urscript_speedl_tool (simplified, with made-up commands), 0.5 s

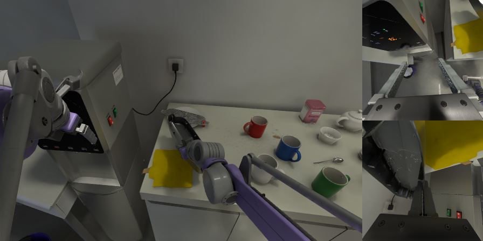R -7 547 497, -36 63 69, -86 7 -51, 2. L -289 349 356, -18 86 47, 96 25 -10, 80. Camera 854, 0 64 77, 100 0 0

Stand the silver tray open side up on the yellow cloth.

right: speedl(in_tool([0.032, 0.122, -0.003, -0.01, 0.09, 0.00]), a=5)
right: rq_move(255)
left: speedl(in_tool([0.000, 0.000, 0.000, 0.00, 0.00, 0.00]), a=5)
left: rq_move(1)
